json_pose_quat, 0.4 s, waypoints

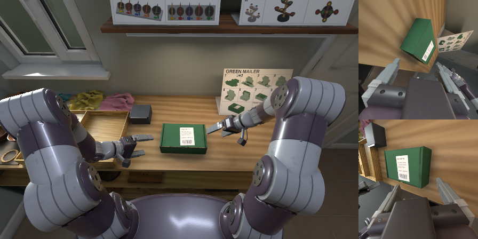R 436 -185 153, 19 56 -81, 19 -83 -53, 94. L 369 157 142, 44 -70 -55, 29 -47 83, 94. Base. Head 0 50. Camera 19 0 749, 64 0 -77, 0 -100 0
{"right": {"position": [0.436, -0.185, 0.153], "rotation": [0.287, -0.948, -0.063, -0.121], "gripper": 0.094}, "left": {"position": [0.369, 0.157, 0.142], "rotation": [0.454, 0.847, 0.244, 0.131], "gripper": 0.094}, "base": [0.000, 0.000, 0.000], "head": [0.001, 0.871]}

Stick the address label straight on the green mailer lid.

{"right": {"position": [0.437, -0.189, 0.153], "rotation": [0.284, -0.949, -0.063, -0.120]}, "left": {"position": [0.369, 0.158, 0.142], "rotation": [0.451, 0.848, 0.244, 0.132]}}
